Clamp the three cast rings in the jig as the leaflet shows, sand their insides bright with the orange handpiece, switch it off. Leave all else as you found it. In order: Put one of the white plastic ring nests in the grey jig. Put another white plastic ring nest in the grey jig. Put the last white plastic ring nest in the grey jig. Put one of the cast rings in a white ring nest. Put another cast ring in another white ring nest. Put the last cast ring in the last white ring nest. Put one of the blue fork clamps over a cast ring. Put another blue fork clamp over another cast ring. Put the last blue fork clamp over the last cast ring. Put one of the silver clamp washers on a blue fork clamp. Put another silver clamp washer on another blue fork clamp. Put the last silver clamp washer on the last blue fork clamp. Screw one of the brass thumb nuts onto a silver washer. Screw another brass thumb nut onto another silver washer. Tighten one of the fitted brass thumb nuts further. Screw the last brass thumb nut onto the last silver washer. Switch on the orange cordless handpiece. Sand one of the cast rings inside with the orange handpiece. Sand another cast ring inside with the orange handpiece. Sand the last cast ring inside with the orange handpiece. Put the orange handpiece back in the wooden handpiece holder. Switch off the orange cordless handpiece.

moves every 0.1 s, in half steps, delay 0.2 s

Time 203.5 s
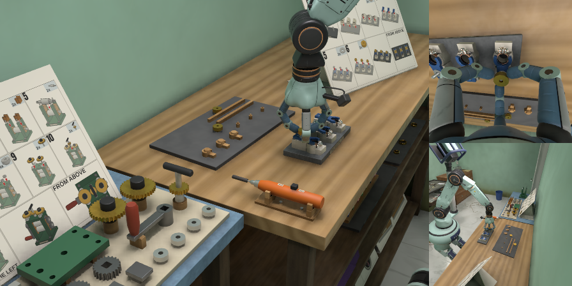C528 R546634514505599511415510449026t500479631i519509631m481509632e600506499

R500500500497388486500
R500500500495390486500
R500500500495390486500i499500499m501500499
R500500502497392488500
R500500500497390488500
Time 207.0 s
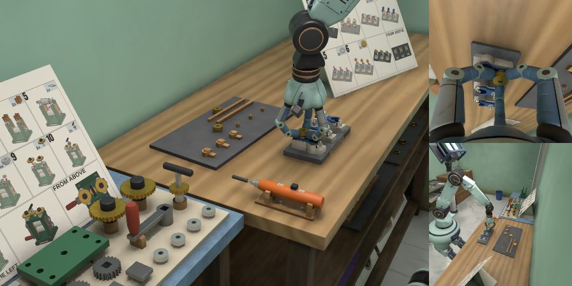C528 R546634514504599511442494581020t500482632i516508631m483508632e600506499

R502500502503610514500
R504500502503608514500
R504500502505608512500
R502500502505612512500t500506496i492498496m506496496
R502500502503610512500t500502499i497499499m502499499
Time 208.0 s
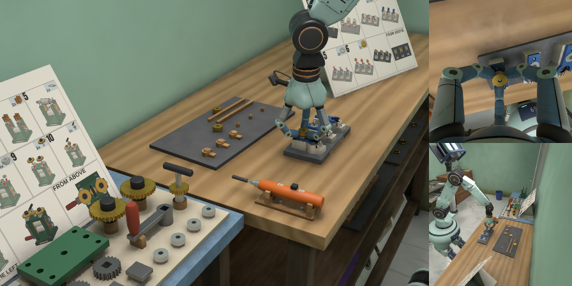C528 R546634514504599511596493527023t500480632i517508632m482508632e600506499

hold
R500500500500492498500
R500500500499454494500
R500500500497414490500
R500500500495396488500
R500500500495390488500t500501500
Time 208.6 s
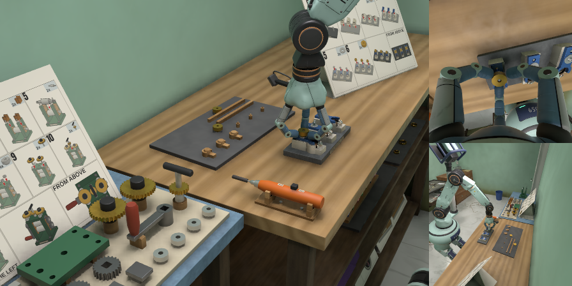C528 R546634514505599511593492537026t500478631i518509632m481508632e600506499

R500500500497390488500
R502500500497390488500
R500500500497390486500
R500500500497390486500
R500500500495390486500
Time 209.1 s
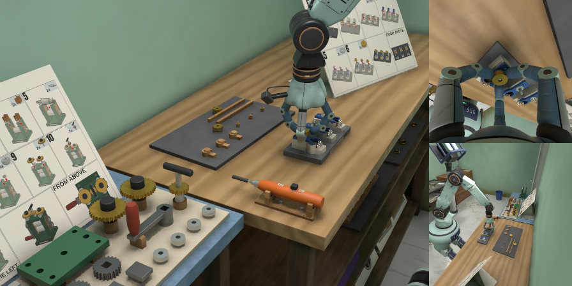C528 R546634514504599511517488598026t500478632i518509632m481508632e600505499

R500500500495392488500i500500499
R500500500495390488500i500499499
R500500500497390486500i500499499
R500500500497390486500
R502500500497392488500
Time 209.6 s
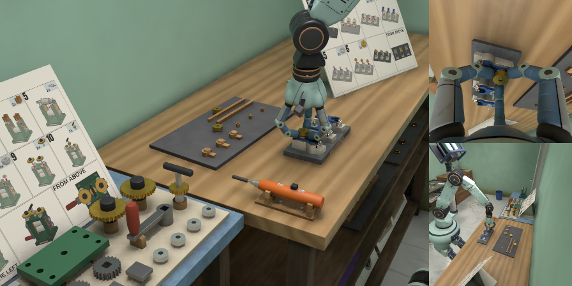C528 R546634514504599511424496564026t500479632i518510632m481508632e600506499

R502500500495390488500
R500500500495390486500i499498499
R500500500497390486500
R500500500497390488500
R500500500497390488500
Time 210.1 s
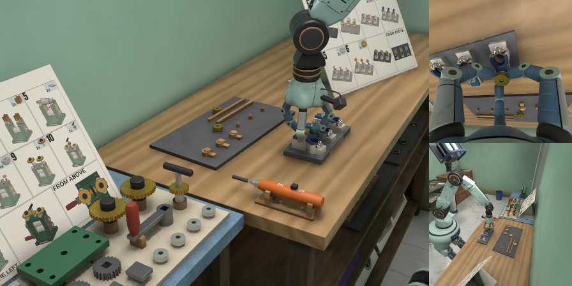C528 R546634514504599511406508467026t500479631i519510632m481508632e600506499

R500500502497392488500i499499500
R500500500497390486500
R500500500497390486500i500500501
R500500500495390486500
R500500500495390486500i500501500
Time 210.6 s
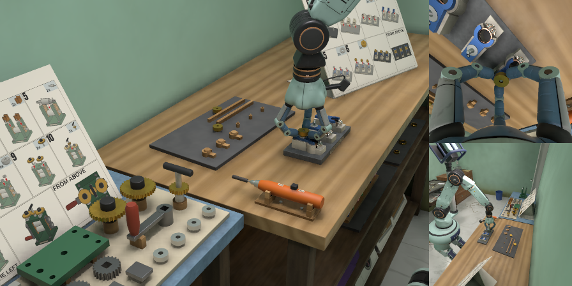C528 R546634514504599511481512403026t500479631i518509632m480508632e600506499

R500500500497390488500
R500500500497390488500t500504501i496499501m501503501
R502500500495390488500i496499501
R500500500495398488500t500504501i496498501
R500500500497436492500t500501499i497498498m504499498
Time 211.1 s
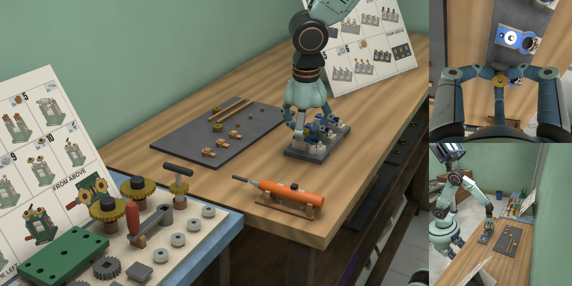C528 R546634514505599511575504434025t500480632i517509632m480509632e600506499

Rt500506496i492495494m510494494
Rt500510492i486492488m515490489
Rt500512492i485491488m516490489
R502500498500508502500i486492489m515491490
R500498498503544506500
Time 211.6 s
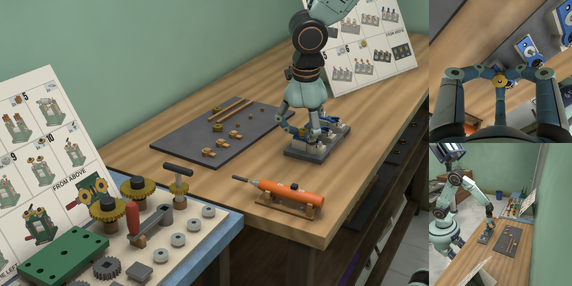C528 R546634515505599511597498477020t500482632i514508632m483510632e600506499

R500498498505584510500i486494490m514490490
R500498498505604512500m513489490
R500498498503606512500
R498498500503606512500
R498498500505606512500
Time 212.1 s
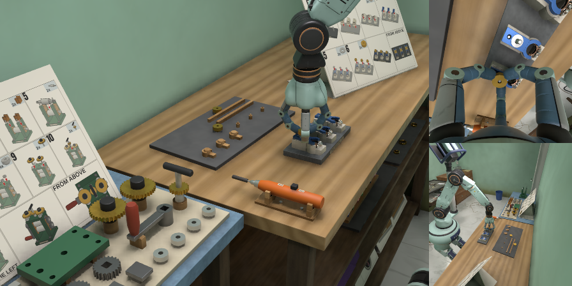C528 R546634514505599511573504432019t500482632i514506631m483511631e600506499

R498498500505606512500m513488490
R498498502505608514500
R498498502505608514500
R496498502503606512500
R496498504503606512500m513487489
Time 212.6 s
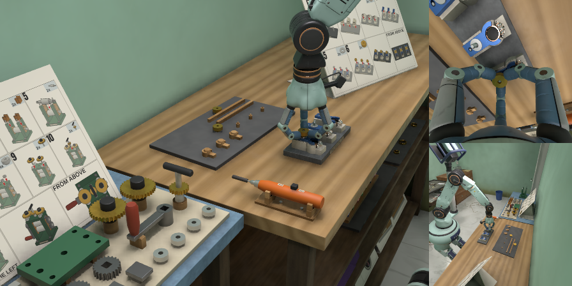C528 R546634514505599511482512402019t500483632i514507631m483511631e600506499

R498498504505606514500
R499498506505606514500
R499498506503600512500i487495492m513486488
R501498506501564508500
R501496506500522502500
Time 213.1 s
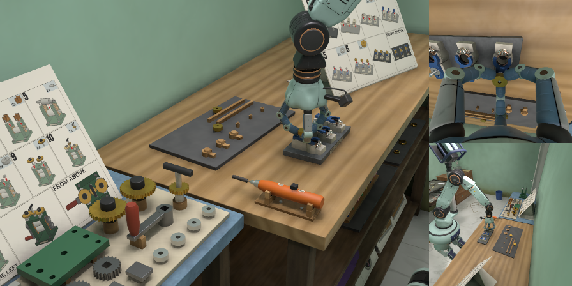C528 R546634514504599511412509453019t500483632i513507630m483510632e600506498

hold
R503498506
Rt500510493i488495494m512487489
R503498506500494500500t500508494i490496495m510488490
R503498506500486500500t500507495i491497497m509489491
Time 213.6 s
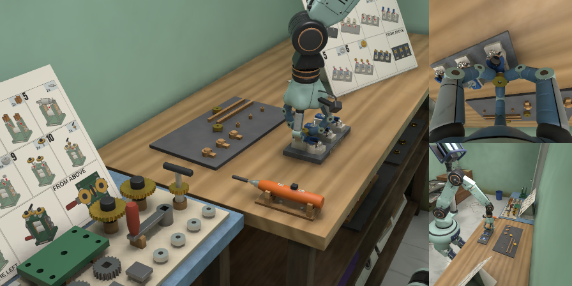C528 R546634514505599511401506489019t500483631i513508630m482510632e600506499

R503498506500488500500i493497497m509490492
Rt500506496i494497498m508491493
hold
Ri494496498m508492493
R500500500i495496498
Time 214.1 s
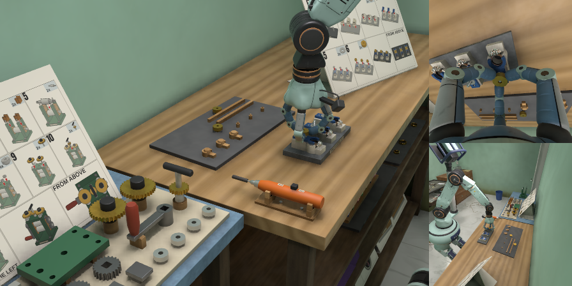C528 R546634514504599511402506482020t500483631i514510631m481508632e600506499

Rm508493493
hold
hold
R500500500
Ri496495498
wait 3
Rt500503498i498498500m505497497
Rt500501500i499500500m501500500
Rt500498500i502501500m498501500
Rt500498500
Ri502501500m499500499
hold
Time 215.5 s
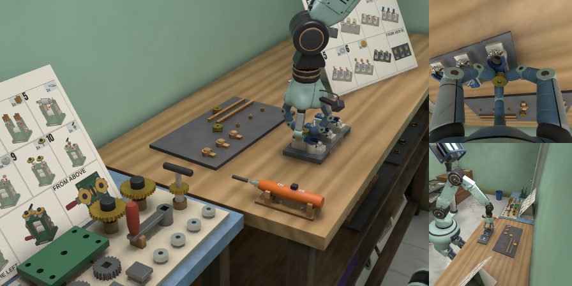C528 R546634514504599511402506482024t500480632i514510631m479509633e600506498

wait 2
R500498504500488498500
R501498506500472496500
R498498504497444492500t500499500i501500500m501500500
R500500502497418490500i501500500
R500500502497406490500
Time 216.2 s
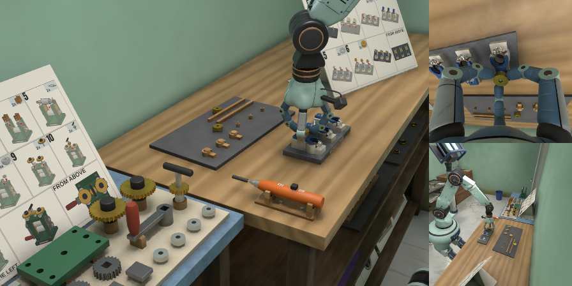C528 R546634514504599511406508468026t500480632i516511631m479509632e600506499

R502500500497404488500i501499500
R500500500497404488500
R500500500497404488500t500504501i502499501m505500501
R500500500497404490500
R500500500495410490500t500504501i501500501m505499500
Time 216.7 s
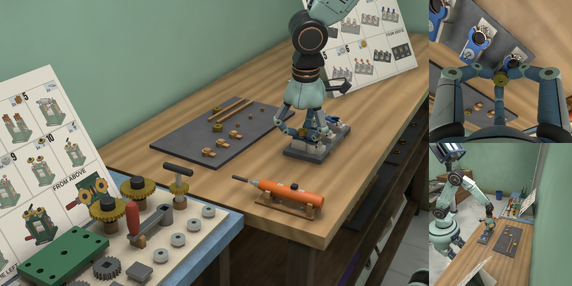C528 R546634515505599511466512407027t500479632i518511632m480509632e600506499

R500500500497444492500t500501499i497499499m504499498
Rt500505496i491495495m511496493
R502500500500498500500t500510493i485492490m516492488
R502500500t500511492i485492489m517492487
Rt500510493m517493488
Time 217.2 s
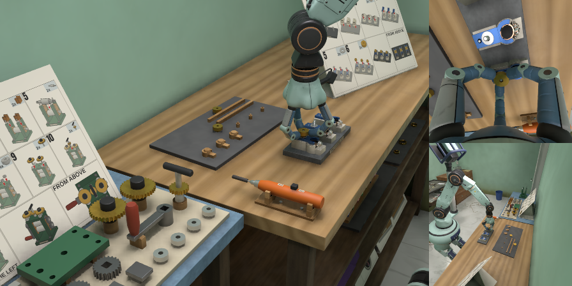C528 R545634515505599511518510402021t500483632i517509632m483508632e600506499

R502498498500504500500i486493491
R502498498502524504500m517494489
R502498500503546506500
R502498500503556506500
R502498498503558506500
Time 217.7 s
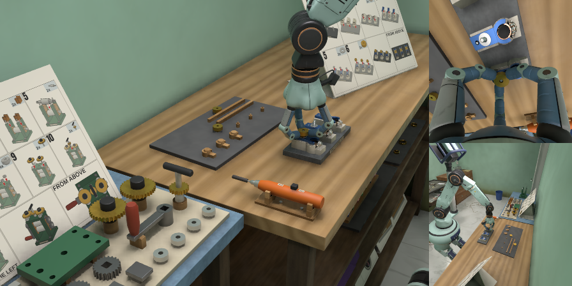C528 R545634515504599511507511401019t500484631i516509631m483507631e600506499

R502498498503558508500
R502498498503560508500
R502498498503560508500
R500498498503554506500
R500498498500534504500
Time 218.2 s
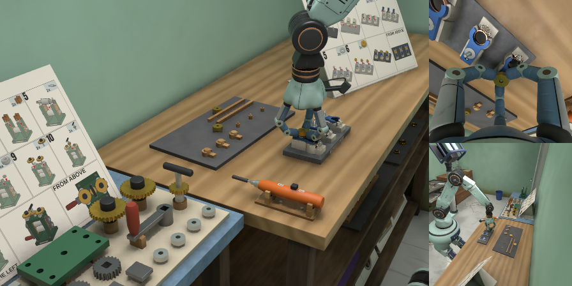C528 R546634515505599511460512409019t500484631i517508631m484508632e600506499

R500498500500514502500
hold
Rt500508495i487496493m514492490
Rt500506497i490498496m511493493
hold
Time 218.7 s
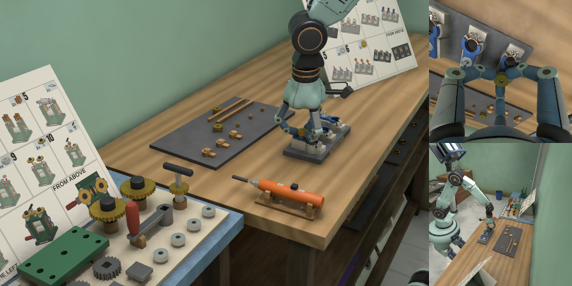C528 R546634515505599511437511423019t500484631i517508630m484509632e600506499

R500496498t500506496
Ri490497495
hold
Rm513495491
hold
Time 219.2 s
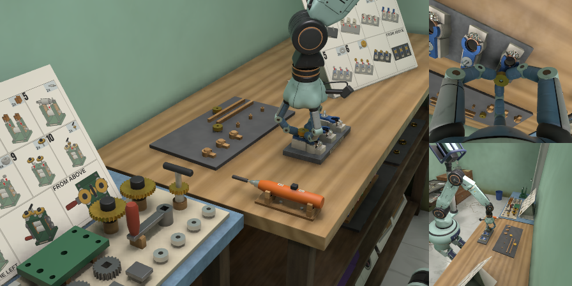C528 R546634515505599511437511423020t500483632i516509631m483507633e600506499

Rt500508494i489496494m514494490
R498498500500516502500t500509493i487494492m516492488
R498498500503542506500t500510493i486494491m517492487
R500496500503562508500
R500496498503568508500
R498498500503570508500t500508494i488495493m515494489
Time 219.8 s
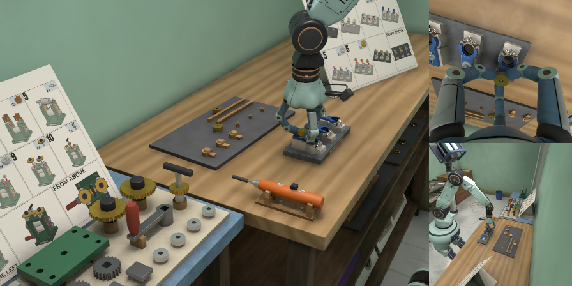C528 R546634515505599511422510438019t500484631i516509631m483507632e600506499

R498498500503570508500t500506496i491497496m512496492
R498496500503552506500t500507495i489496494m514495490
R498496500502524504500t500509494i487495493m515494489
Rt500510493i485494491m516493487
Ri485494492
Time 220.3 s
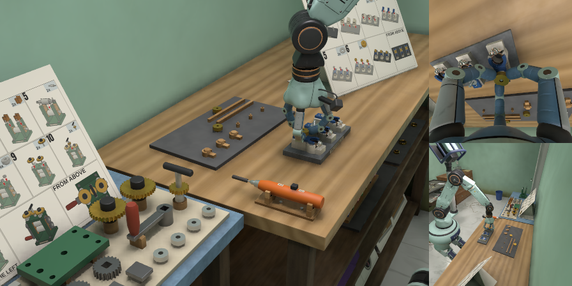C528 R546634514505599511401506489020t500484631i517509631m484507632e600506499

R498498500500500500500
R498498500500516502500
R498496500502542504500
R498496500503560508500
R498498500503568508500
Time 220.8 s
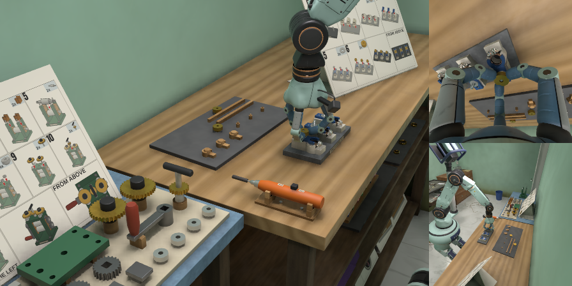C528 R546634514504599511400505500019t500484631i517509631m484507632e600506499

R498498502503568508500
R498498502503570508500
R498496502503554506500
R498496502502526504500
hold
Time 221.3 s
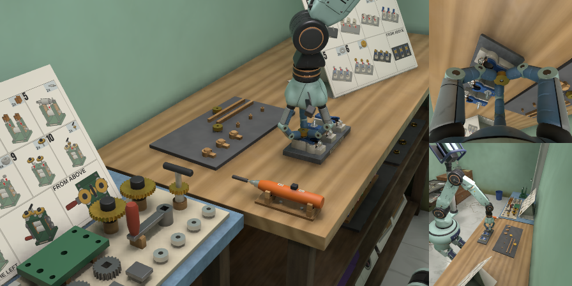C528 R546634514504599510419497558019t500484630i517509631m484507632e600506499

R498498502500500500500
hold
Rt500509495i485494491m517494487
R496496502502514502500
R496498502502542504500
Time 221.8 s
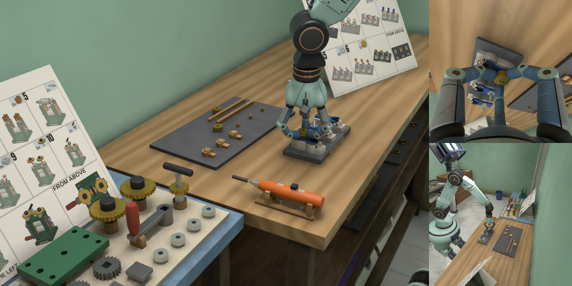C528 R546634514504599511423496563019t500484630i517509631m484507632e600506499

R498498502503562506500
R498498504503568508500
R498498504503568508500
R498496504503570508500
R498498504503554506500
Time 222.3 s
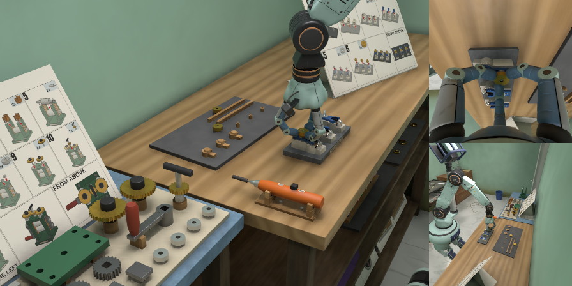C528 R546634514504599511460492591019t500484631i517509631m484507632e600506499

hold
R498496504500506502500
hold
hold
R498498504500490498500t500507497i486496492m515495489
